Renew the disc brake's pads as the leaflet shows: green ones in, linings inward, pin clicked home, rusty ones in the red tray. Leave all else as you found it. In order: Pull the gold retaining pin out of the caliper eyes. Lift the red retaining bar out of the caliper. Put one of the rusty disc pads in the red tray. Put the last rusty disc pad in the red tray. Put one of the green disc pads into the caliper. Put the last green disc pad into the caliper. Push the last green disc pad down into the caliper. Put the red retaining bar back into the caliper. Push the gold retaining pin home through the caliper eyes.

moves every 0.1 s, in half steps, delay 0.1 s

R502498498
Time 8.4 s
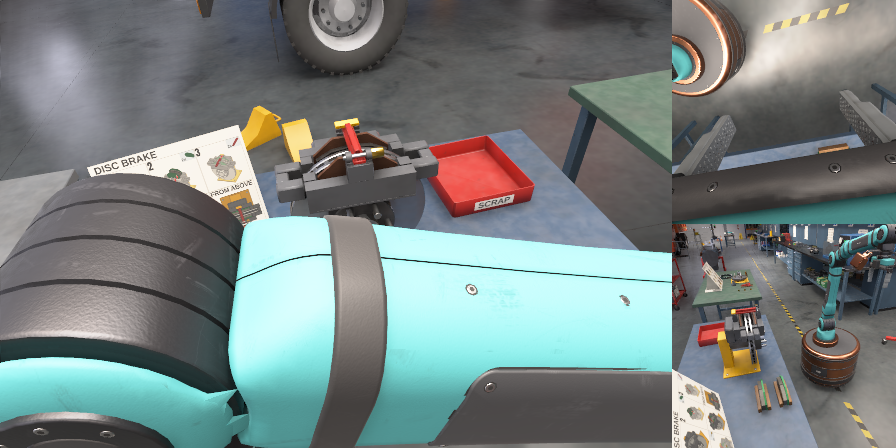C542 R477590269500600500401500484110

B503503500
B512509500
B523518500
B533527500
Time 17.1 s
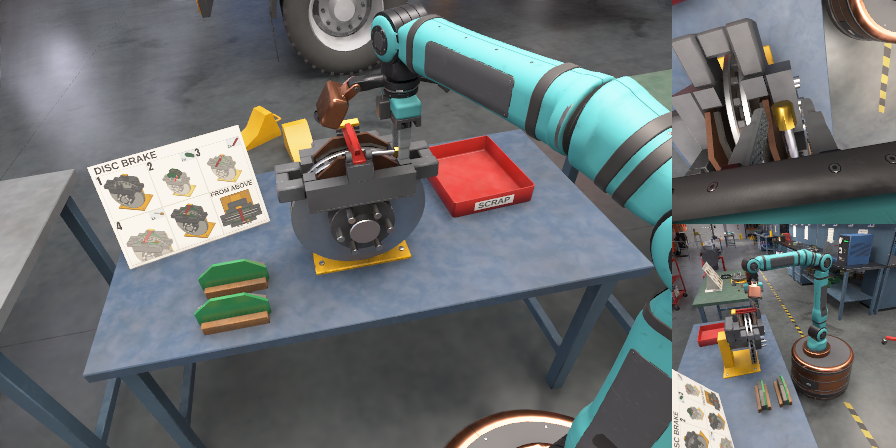C542 R520625436500600500516500401036

R500478498500508502500
R498442500500524502500
R487418507500552500494
R468418515500584500500
R451440525500606500500
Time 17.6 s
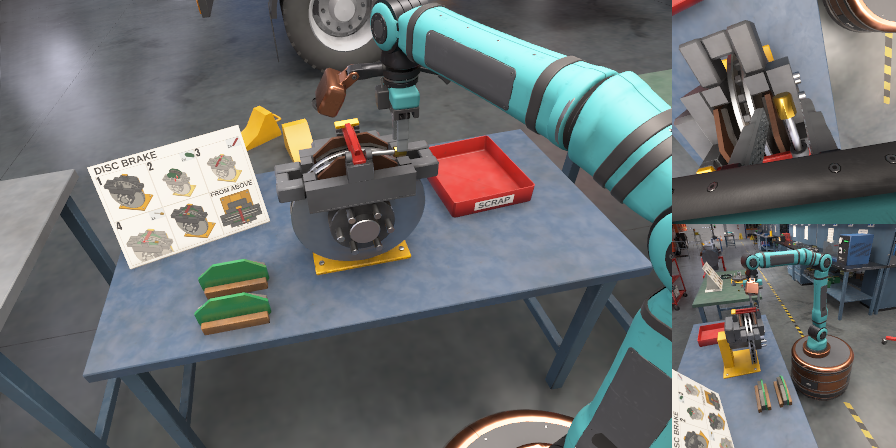C542 R519616436500600500499500400030

R439466532500620500500
R432490535500624500500
R430508535500626500500
R430524537502624500500
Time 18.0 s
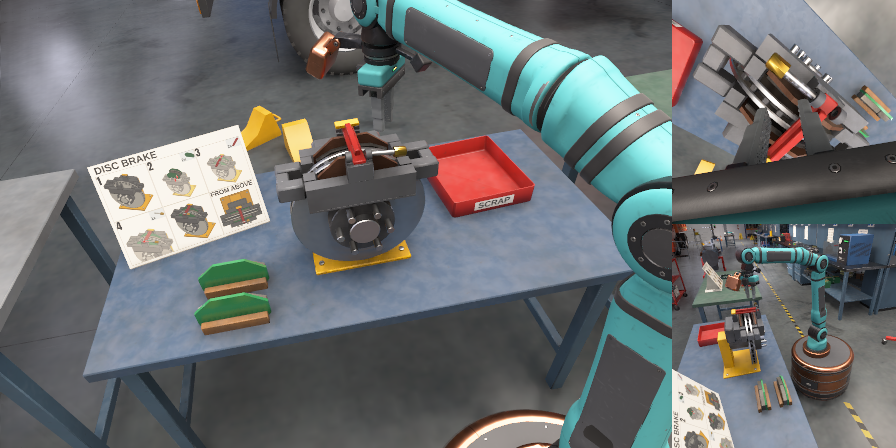C542 R509611442500600499437499422030

R428538537502620498500
R439550532502600500500
R458560520500566500500
R481554508
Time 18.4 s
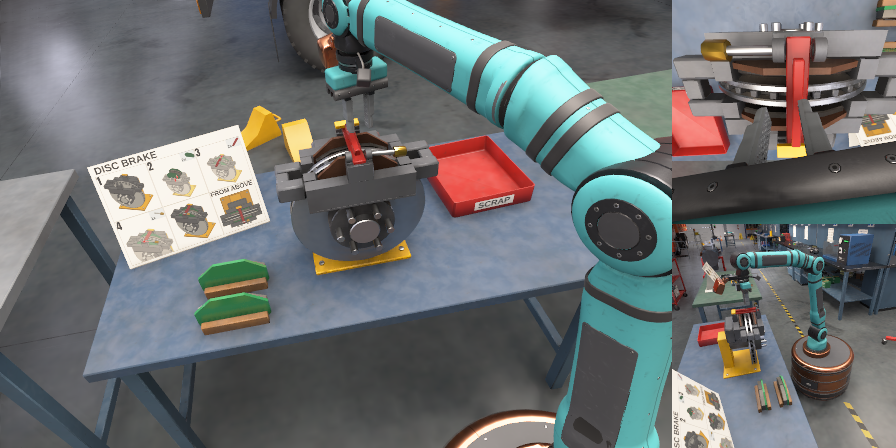C542 R497619448500600500402500479030

R496534502
R500514500
hold
hold
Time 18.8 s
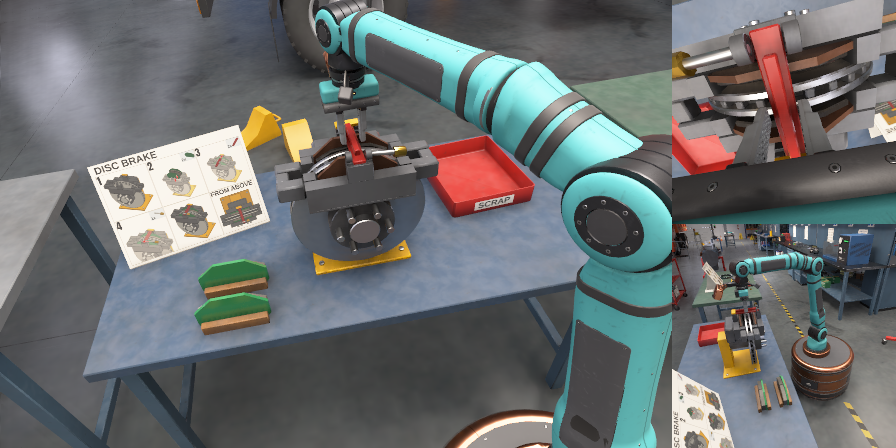C542 R496623449500600500401500484030

hold
R502498498500500500470
hold
hold
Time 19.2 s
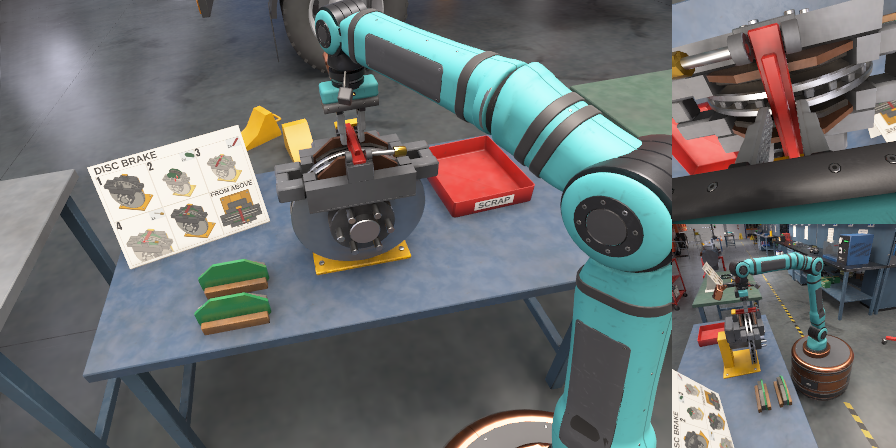C542 R496624449500600500401500484012

hold
R502496496
R506496484
R507496471
R508496459
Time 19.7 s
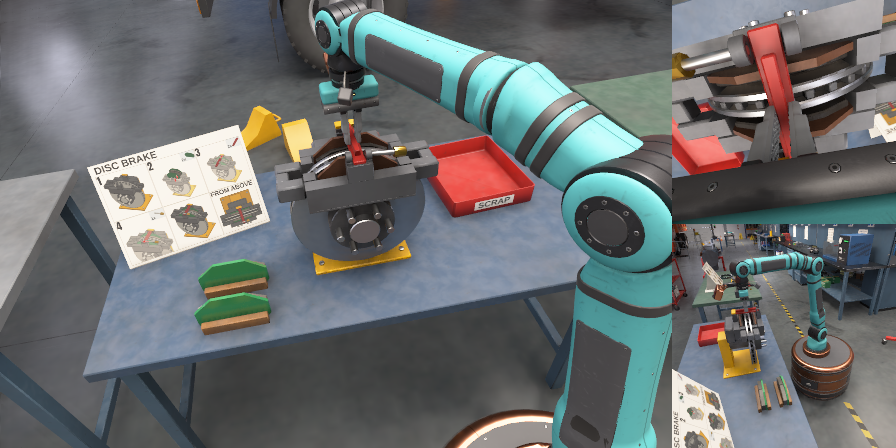C542 R496624447500600500401500484012

R508490457
R505458468
R496420483
R468384495
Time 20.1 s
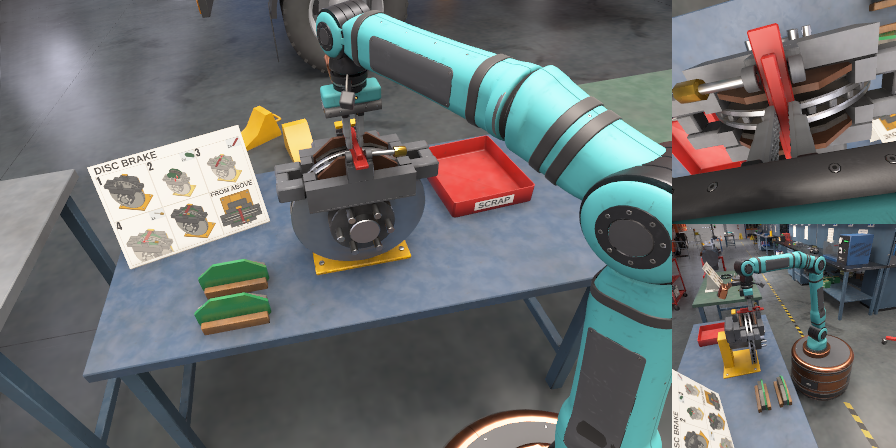C542 R497619442500600500401500484012

R434376499
R391414503500502500500
R363468504
R355534504
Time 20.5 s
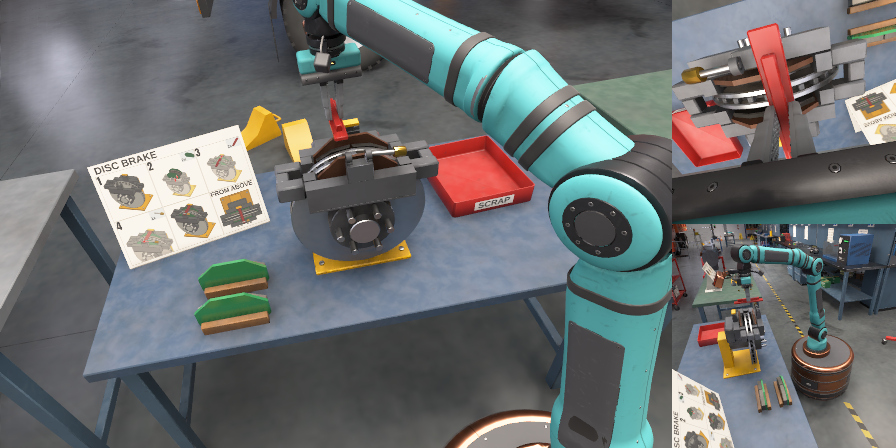C542 R482604442500600500401500484012

R365580503
R393614501
R422628500
R454616499
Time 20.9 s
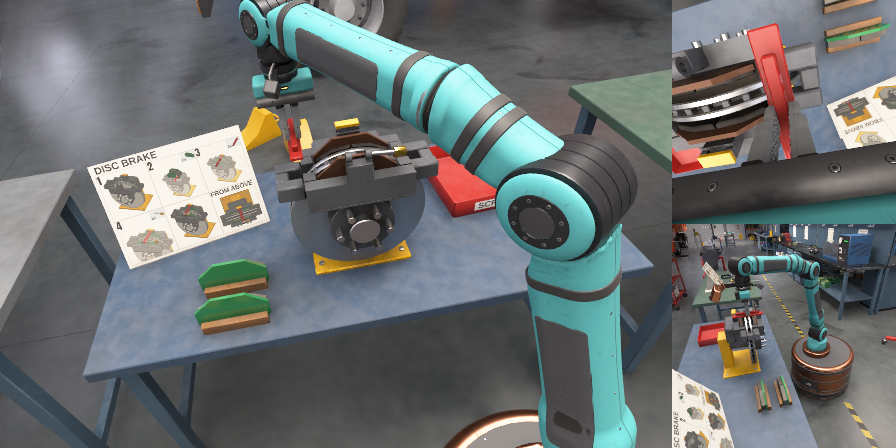C542 R462620443501600500401501485012

R478592498
R494566497
R500546498
R502526498
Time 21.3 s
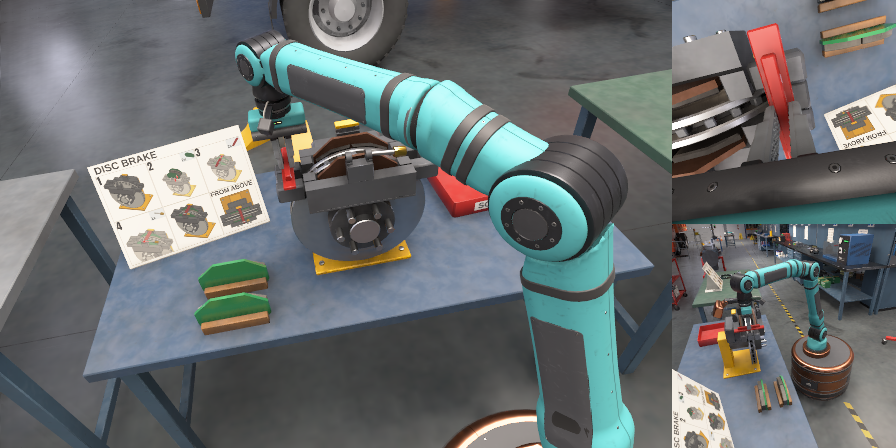C542 R459634443500600500401500485012

hold
hold
hold
R502500498502500500514
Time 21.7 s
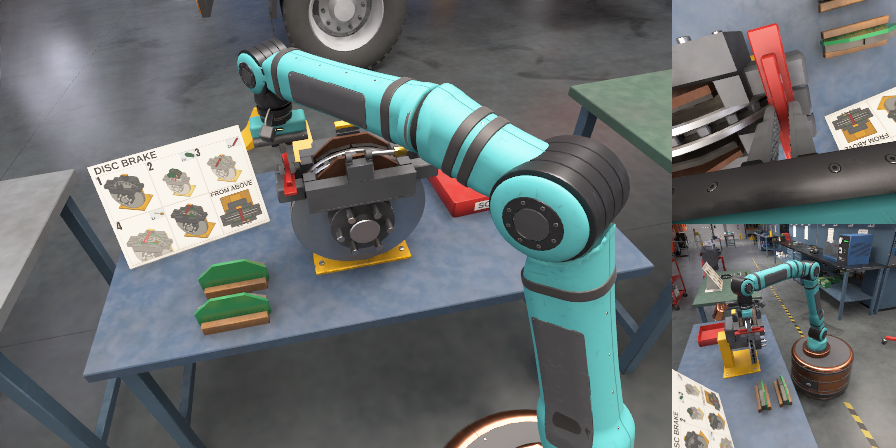C542 R459636443500600500401500485012

hold
hold
hold
R502482498500494500500
